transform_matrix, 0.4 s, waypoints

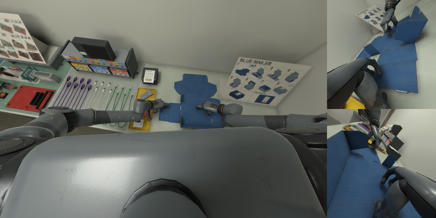R 371 -302 808, 10 15 -98, 60 78 18, 29, tips 17 15 108, 27 77 109, 6 44 75, -13 40 67. L 401 3 803, 3 -10 -99, -49 87 -10, 30, tips 16 -14 108, 27 -77 109, 6 -44 75, -13 -40 66. Base. Head -3 69. Camera 102 -1 1568, 37 -2 -93, -5 -100 0
right matrix: -0.791 0.603 0.103 0.371 0.611 0.777 0.149 -0.302 0.010 0.181 -0.983 0.808; gripper: 0.029; thumb: 0.017 0.015 0.108; index: 0.027 0.077 0.109; middle: 0.006 0.044 0.075; ring: -0.013 0.040 0.067
left matrix: -0.870 -0.492 0.027 0.401 -0.492 0.865 -0.099 0.003 0.026 -0.100 -0.995 0.803; gripper: 0.030; thumb: 0.016 -0.014 0.108; index: 0.027 -0.077 0.109; middle: 0.006 -0.044 0.075; ring: -0.013 -0.040 0.066
base: 0.000 0.000 0.000
head: -0.051 1.199

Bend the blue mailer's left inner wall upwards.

right matrix: -0.788 0.605 0.114 0.368 0.615 0.768 0.177 -0.298 0.020 0.209 -0.978 0.793; thumb: 0.022 0.015 0.112; index: 0.026 0.077 0.108; middle: 0.006 0.044 0.074
left matrix: -0.871 -0.491 0.025 0.401 -0.490 0.866 -0.101 -0.013 0.028 -0.100 -0.995 0.800; gripper: 0.029; thumb: 0.016 -0.015 0.108; index: 0.027 -0.077 0.108
